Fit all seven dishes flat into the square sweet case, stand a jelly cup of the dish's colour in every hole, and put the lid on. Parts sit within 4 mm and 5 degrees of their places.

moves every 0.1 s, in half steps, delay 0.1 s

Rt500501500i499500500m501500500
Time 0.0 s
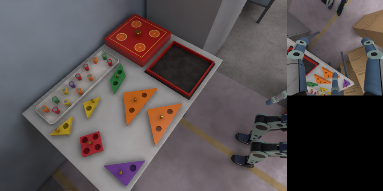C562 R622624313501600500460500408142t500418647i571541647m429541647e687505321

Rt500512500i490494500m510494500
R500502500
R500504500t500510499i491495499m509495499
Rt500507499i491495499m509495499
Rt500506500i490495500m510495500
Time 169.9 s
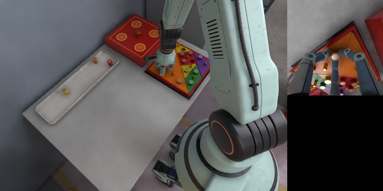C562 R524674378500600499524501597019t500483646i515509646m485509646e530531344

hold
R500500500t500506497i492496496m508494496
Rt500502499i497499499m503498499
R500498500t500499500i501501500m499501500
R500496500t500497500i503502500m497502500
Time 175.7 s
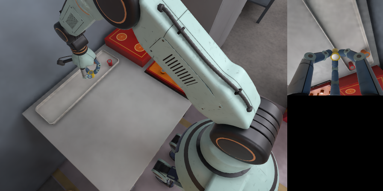C562 R441661367499600500512500599019t500483646i516509646m485508646e495543327

R599500544500488500500
R599500544501490498500
R601500545501490498500
R599500544501490498500
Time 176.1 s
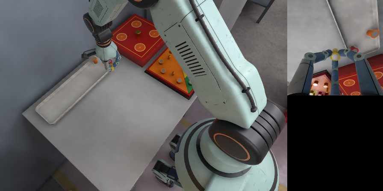C562 R463661377499600499503501600019t500483646i516509646m485508646e506537332

R599500544500488497500
R599500544500488497500
R599500544500490500500
R601500545500490500500
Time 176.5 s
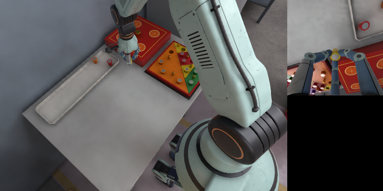C562 R485661386500600499495501600019t500483646i516509646m485508646e516534338

R599500544501488498500
R599500544501488498500
R599500544501490498500
R601500545501490498500
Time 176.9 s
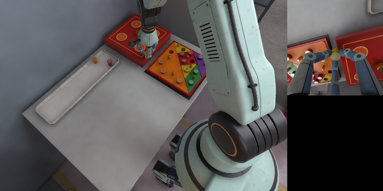C562 R507661396499600499486501599019t500483646i516509646m485508646e526532343

R599500544501488498500
R598500543500488497500
R599502544500490497500
R599504544500490500500
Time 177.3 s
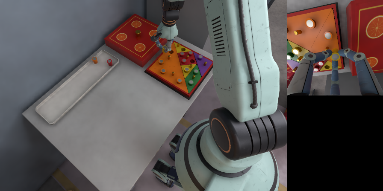C562 R529661405499600499478500598019t500483646i516509646m485508646e537534348

R596514541500492500500
R585526536501496498500
R557532524501498498500
R528530513
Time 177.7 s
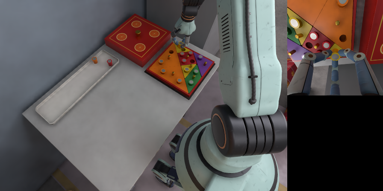C562 R549664414499600499472501596019t500483646i516509646m485508646e548539355

R509518504
hold
hold
hold
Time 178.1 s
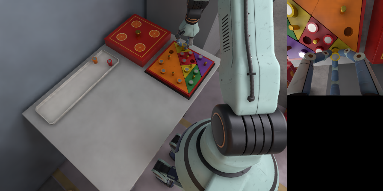C562 R553669416499600499472501596019t500483646i516509646m485508646e549542357

hold
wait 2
R500506500
R500512500
R502516501
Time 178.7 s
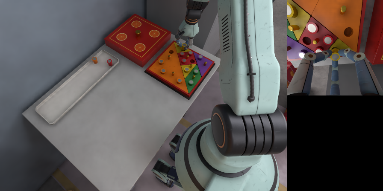C562 R553669416499600499472501596019t500483646i516509646m485508646e549542358

R502518501
R500518500
R498516499
R500510500
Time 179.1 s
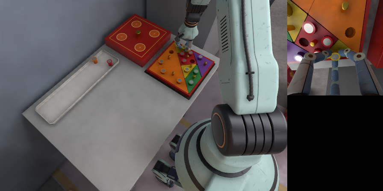C562 R553673416499600499472501596019t500483646i516509646m485508646e549545359

R500504500
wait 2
Rt500504498i495497497m506497497
R500498500t500499500i499500500m501500500
Rt500498500i502501500m498501500
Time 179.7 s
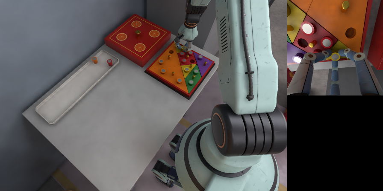C562 R553674416499600499472500596020t500482646i516509646m485509646e549545360

R500498500t500496500i503502500m496502500
R500496500t500493500i506504500m494503500
R500492500m494504500
R500482500
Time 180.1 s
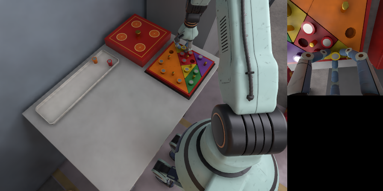C562 R553673416499600499472500596031t500476646i520512646m480511646e549545359

R496468499m498501500
R474454495
R444446491500498500500
R418458489500496500500t500504499i496497499m504498499
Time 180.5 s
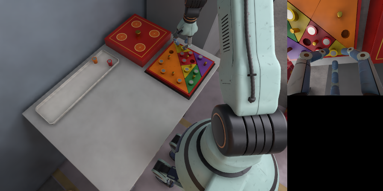C562 R549665415499600500472500596037t500474646i523514646m477513646e548541356

R402476487500494500500t500499500i501500500m500501500
R396490485500492500500t500503499i496497499m504498499
R395498484500492500500t500499501i501501501m499501501
R395500484499492502500t500503499i496498499m504498499
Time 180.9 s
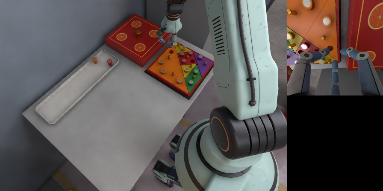C562 R528661412500600500467500594032t500476646i521512646m479512646e538537351

R395500484499494502500t500499501i501501501m499500501
R395500484499494502500
R396500485500492500500m498501501
R395502484500492500500
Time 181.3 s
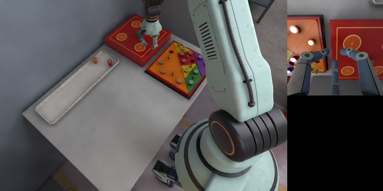C562 R505661409500600499462501593033t500475647i521512647m479512647e527539349

R395500484500492503500
R395500484499492502500
R396500485500492500500
R395500484502494501500
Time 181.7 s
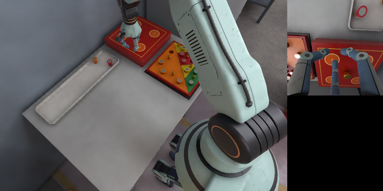C562 R482661406501600499457501590034t500475647i521512647m479512647e516543347

R397500484500494503500
R397500484499492502500
R396500485499492502500
R396504485502492501500
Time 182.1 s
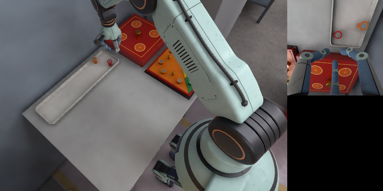C562 R460661402500600499452501588034t500475647i521512647m479512647e506550345

R396510485502494501500
R406524485499496502500
R420536488499496502500
R452540494
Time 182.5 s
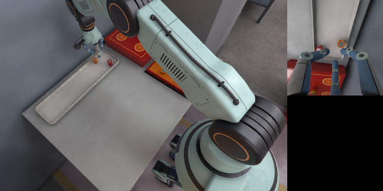C562 R438664399500600499448501586034t500475647i521513647m479512647e495564343

R484534498
R500520500
hold
hold
